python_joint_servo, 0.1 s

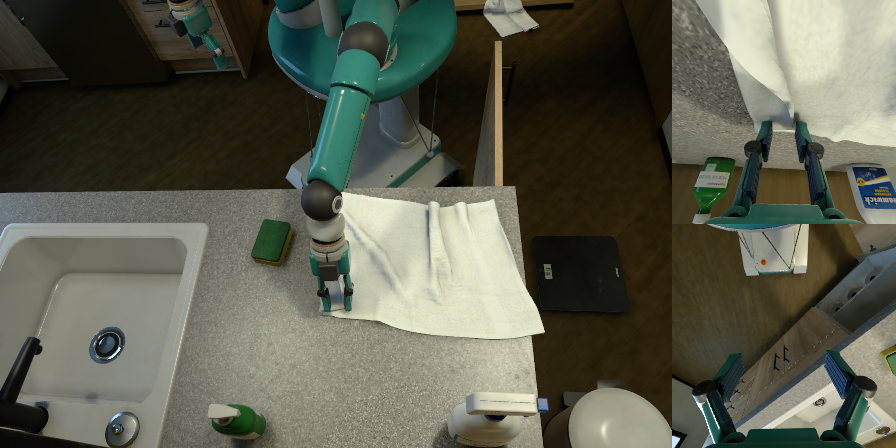R joints -42 36 77 -15 81 46, 435 59 1078, 0 0 -100, 0 100 0, 96. L joints 35 44 61 -33 39 30, 580 630 894, 31 35 -88, -75 66 -1, 29. Torso joints 516. Camera 701 983 1821, -22 -46 -86, -75 64 -15
right.servo_j([-0.730, 0.631, 1.338, -0.261, 1.417, 0.802])
right.gripper.move(0.096)
left.servo_j([0.604, 0.761, 1.059, -0.572, 0.686, 0.522])
left.gripper.move(0.029)
torso.move(0.516)

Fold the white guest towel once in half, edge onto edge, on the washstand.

right.servo_j([-0.730, 0.632, 1.336, -0.261, 1.418, 0.802])
left.servo_j([0.600, 0.767, 1.054, -0.585, 0.692, 0.530])
left.gripper.move(0.020)
